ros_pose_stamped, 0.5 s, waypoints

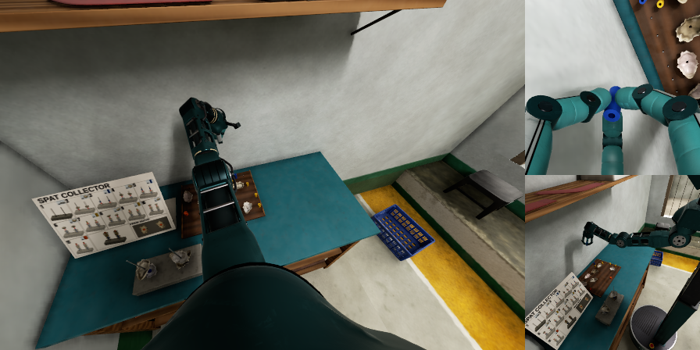R 770 131 321, 33 7 -94, -67 72 -18, 7, tips 0 -10 151, 10 6 151, -12 7 152. Base. Camera 107 -7 825, 64 -6 -77, -10 -100 0
pose: {position: {x: 0.7696, y: 0.1307, z: 0.3215}, orientation: {x: -0.375, y: 0.911, z: -0.032, w: 0.170}}
gripper: {position: 0.0072}
thumb: {thumb_x: 0.0000, thumb_y: -0.0104, thumb_z: 0.1514}
index: {index_x: 0.0102, index_y: 0.0059, index_z: 0.1511}
middle: {middle_x: -0.0118, middle_y: 0.0068, middle_z: 0.1517}
base: {forward: 0.0000, left: 0.0000, turn_left: 0.000}

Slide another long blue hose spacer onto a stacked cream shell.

pose: {position: {x: 0.5862, y: 0.1973, z: 0.3130}, orientation: {x: -0.568, y: 0.813, z: -0.004, w: 0.126}}
gripper: {position: 0.0000}
thumb: {thumb_x: -0.0010, thumb_y: 0.0026, thumb_z: 0.1454}
index: {index_x: -0.0078, index_y: 0.0009, index_z: 0.1412}
middle: {middle_x: 0.0081, middle_y: -0.0061, middle_z: 0.1376}
base: {forward: -0.0001, left: 0.0000, turn_left: 0.000}
